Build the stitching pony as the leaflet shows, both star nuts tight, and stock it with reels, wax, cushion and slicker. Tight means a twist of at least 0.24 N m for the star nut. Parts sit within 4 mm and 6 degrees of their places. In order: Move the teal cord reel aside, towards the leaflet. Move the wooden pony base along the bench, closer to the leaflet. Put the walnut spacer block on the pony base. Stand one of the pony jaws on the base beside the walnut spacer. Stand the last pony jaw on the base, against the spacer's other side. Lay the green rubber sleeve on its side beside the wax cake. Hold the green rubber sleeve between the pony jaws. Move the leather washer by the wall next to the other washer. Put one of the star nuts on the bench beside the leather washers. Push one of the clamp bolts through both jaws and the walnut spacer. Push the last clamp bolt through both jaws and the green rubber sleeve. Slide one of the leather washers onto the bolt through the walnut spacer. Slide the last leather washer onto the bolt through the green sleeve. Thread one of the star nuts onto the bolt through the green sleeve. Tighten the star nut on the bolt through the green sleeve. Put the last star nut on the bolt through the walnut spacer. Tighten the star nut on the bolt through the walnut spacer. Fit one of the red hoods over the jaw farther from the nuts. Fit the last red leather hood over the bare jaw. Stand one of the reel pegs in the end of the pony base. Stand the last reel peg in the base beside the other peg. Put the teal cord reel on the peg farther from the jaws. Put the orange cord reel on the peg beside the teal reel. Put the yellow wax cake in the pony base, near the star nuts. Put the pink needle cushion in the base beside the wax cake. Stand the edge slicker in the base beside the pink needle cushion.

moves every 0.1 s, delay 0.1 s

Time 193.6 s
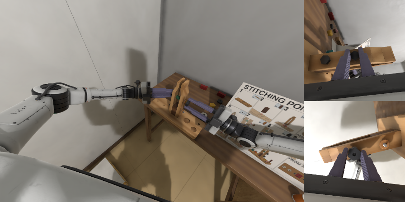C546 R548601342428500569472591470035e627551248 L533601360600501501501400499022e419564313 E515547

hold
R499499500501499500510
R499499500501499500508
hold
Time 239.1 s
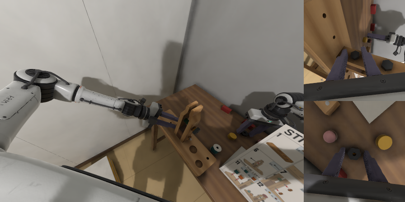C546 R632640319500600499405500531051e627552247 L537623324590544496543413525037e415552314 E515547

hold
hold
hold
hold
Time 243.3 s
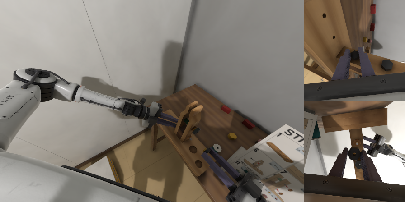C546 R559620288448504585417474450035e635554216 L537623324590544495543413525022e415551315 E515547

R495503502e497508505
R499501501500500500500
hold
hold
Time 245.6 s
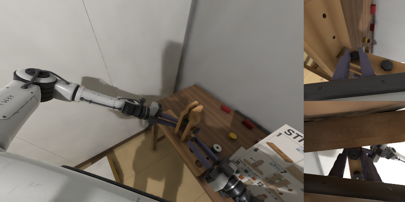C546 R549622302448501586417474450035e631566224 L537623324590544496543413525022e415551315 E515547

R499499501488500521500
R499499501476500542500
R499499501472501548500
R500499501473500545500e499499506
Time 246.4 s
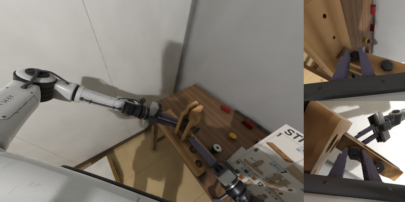C546 R549622303448501585463410479035e631566225 L537623324590544496543413525022e415551315 E515547

R500499501501500500510
R499499501501500500508
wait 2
R500501500
hold
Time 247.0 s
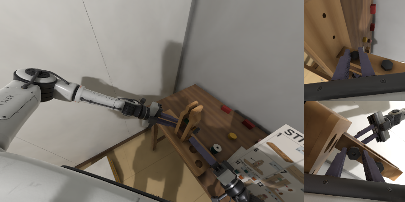C546 R548621303448501585463410478043e631566226 L537623324590544496543413525022e415551315 E515547

R501501499506500490500
R500501499517500472500
R500500499525500459500
R501500500527500455500
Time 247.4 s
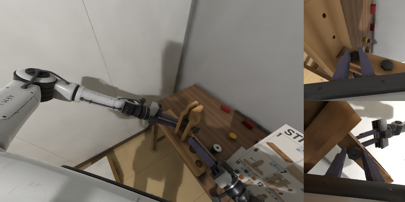C546 R548622303448500585440429464043e631566225 L537623324590544495543413525022e415551315 E515547

R500500500527499455500e500500499
R500500500527499455500
R500500500527500455500
R500500500527500455500
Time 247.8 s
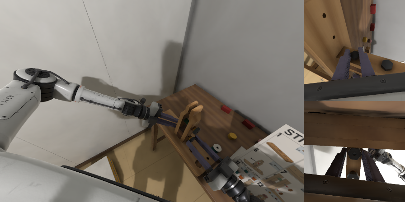C546 R549622303448501586414501448043e631566224 L537623324590544495543413525022e415551315 E515547

R500500500528499455500e500500499
R500500500528499455500
R500500500527500455500
R500500500527500455500
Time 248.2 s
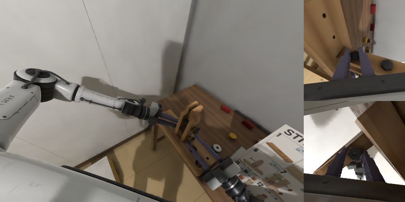C546 R549622303448500585442573465043e631567222 L537623324590544495543413525022e415551315 E515547

R500500500527499455500
R501500500527499455500e500500500
R500501499527500455500
R500500500527500455500
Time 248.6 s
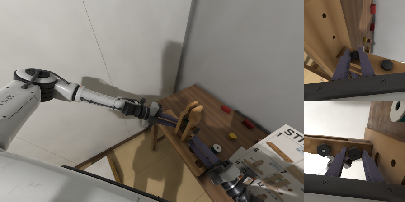C546 R549621303448500585505600503043e631568221 L537623324590544495543413525022e415551315 E515547

R500500500521500465500
R500500500510500484500
hold
R500500500500500500500
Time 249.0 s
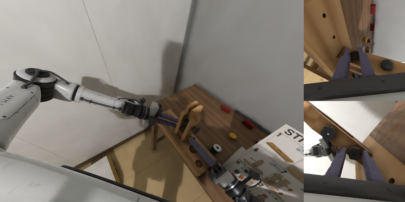C546 R549622303448500586543586526043e631568220 L537623324590544496543413525022e415551315 E515547

hold
R500500500500500500479
hold
hold
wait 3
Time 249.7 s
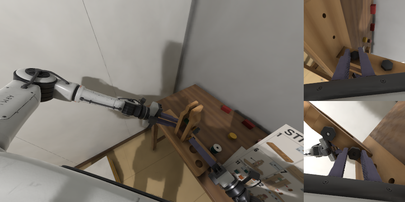C546 R549622303448500586543586526035e631568220 L537623324590544496543413525022e415551315 E515547

R500500500493500510500
R500500500482500529500
R500500500475500541500
R500500500473500544500e500497506 L500500500500500500500
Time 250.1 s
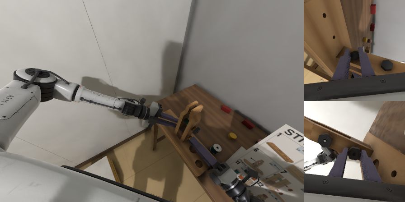C546 R549622303448501586517598509035e631568220 L537623324590544496543413525022e415551315 E515547

R500500500473500545500
R500500500473500545500
R500499500473500545500
R499499500473500545500
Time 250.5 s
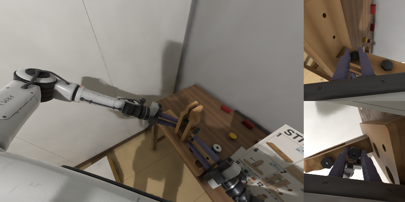C546 R549622303448501585452582469035e631567222 L537623324590544496543413525022e415552315 E515547

R499499500473500546500e500499506
R500499500473501546500
R500499500473500545500
R500499501473500545500
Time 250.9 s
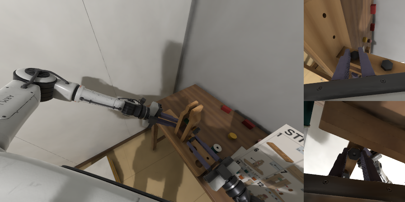C546 R549622303448501585416515448035e631566223 L537623324590544495543413525022e415551315 E515547

R500499500473501545500e499499506
R500499500473501546500
R500499501473501546500
R500499500474501545500
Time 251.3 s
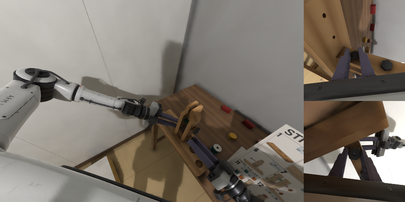C546 R549622303448501585432439460035e631566225 L537623324590544496543413525022e415551315 E515547

R500499500480501535500
R500499500491500517500
hold
hold
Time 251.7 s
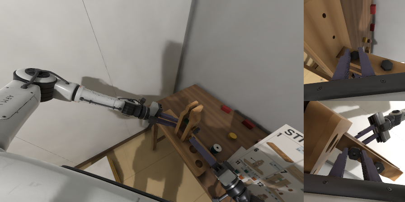C546 R549622303448501585463410479035e631566225 L537623324590544496543413525022e415551315 E515547

hold
hold
R500499500501500501510
R500499500501500501508
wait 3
R500501500500500500500
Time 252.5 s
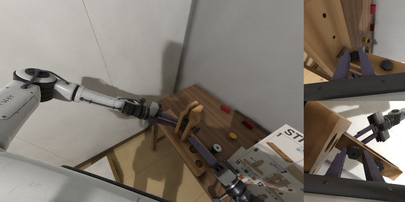C546 R549621303448500585463410478043e631566225 L537623324590544496543413525022e415551315 E515547

R500501500506500490500
R500501500517500471500e500500501
R500501500525500459500
R500500500527499456500
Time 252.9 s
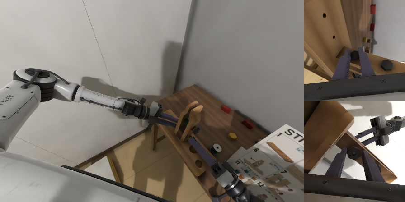C546 R549621303448501585446422468043e631566225 L537623324590544496543413525022e415551315 E515547

R500500500527499455500
R500500500528500455500
R500500500528500455500e499502499
R500500500527499455500
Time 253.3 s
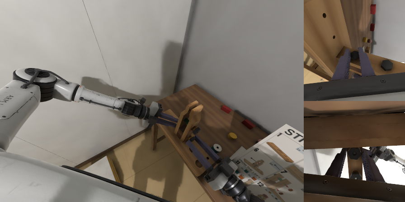C546 R549621303448500585415491448043e631567223 L537623324590544496543413525022e415551315 E515547

R500500500527499455500
R500500500527500455500
R500500500527500455500e500501498
R500500500528499455500
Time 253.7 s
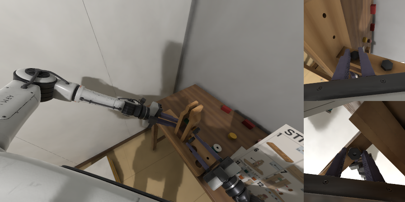C546 R549621303448501585436566460043e631567222 L537623324590544496543413525022e415551315 E515547

R500500500528499455500
R500500500527500455500
R500500500527500455500
R500500500527500455500e500500499
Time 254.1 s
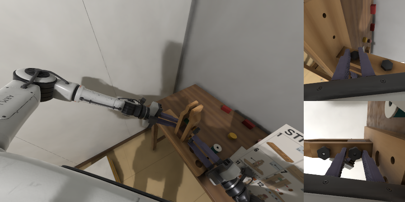C546 R549621303448501585497600497043e631568221 L537623324590544496543413525022e415551315 E515547

R500500499521500466500
R499500500510499484500
hold
hold
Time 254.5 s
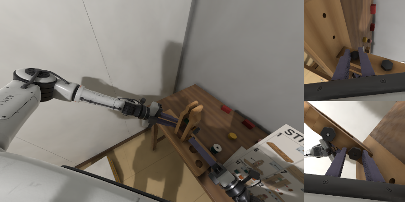C546 R549621303448500585543586526043e631568220 L537623324590544496543413525022e415551315 E515547

hold
R501500500500500500479
hold
R500500500
hold
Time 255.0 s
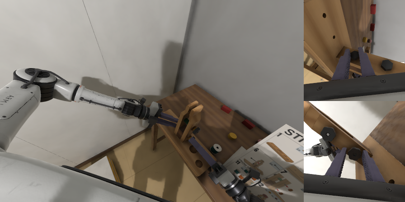C546 R549621303448500585543586526043e631568220 L537623324590544496543413525022e415551315 E515547

hold
hold
R500500500494500511500
R500500500482501529500
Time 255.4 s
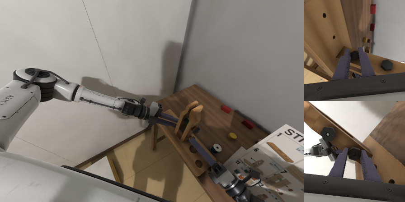C546 R549621303448501585543586526034e631568220 L537623324590544496543413525022e415551315 E515547

R500500500475501541500
R500500500473500544500
R500500500473500545500e500497506
R500499500473500545500
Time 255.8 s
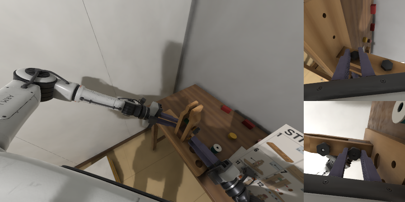C546 R549622303448501585491599494034e631568221 L537623324590544496543413525022e415551315 E515547

R500499500473500545500
R500500500473501545500
R500500500473501545500
R500499500473500546500
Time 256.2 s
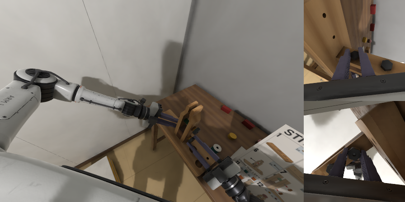C546 R549622303448501585433561458034e631567222 L537623324590543496543413525022e415552315 E515547

R500499500473500546500e500498506
R500499500473501545500
R500499500473500545500
R500499500473500545500
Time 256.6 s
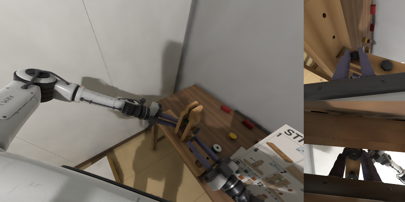C546 R549622303448501586415485449034e631567224 L537623324590543496543413526022e415552314 E515547

R500499499473501545500
R500499499473501546500e500498506
R501499500480500536500
R501499500491500517500
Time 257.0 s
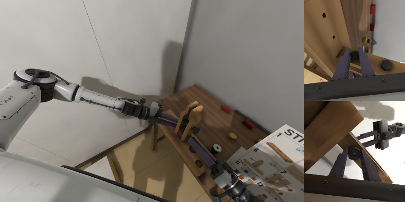C546 R548622303448502586451418472034e631566225 L537623324590543496543413525022e415552315 E515547

hold
hold
R501499500501500500510
R500499500501500500509
hold
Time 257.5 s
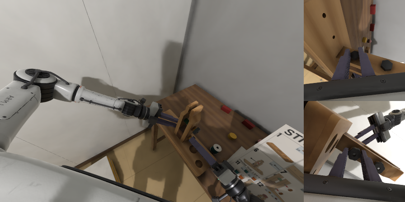C546 R549622303448502585463409479034e631565226 L537623324590543496543413525022e415552314 E515547

hold
hold
R500501499
R500501499502500497500
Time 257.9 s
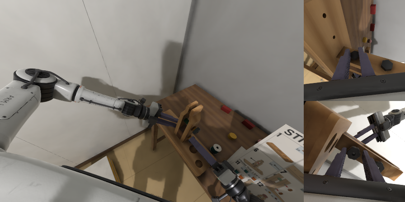C546 R549621303448501585463410478043e631566226 L537623324590544496543413525022e415552315 E515547

R500501500512500481500
R500500500522500464500
R500500500526500457500
R500500500527500455500
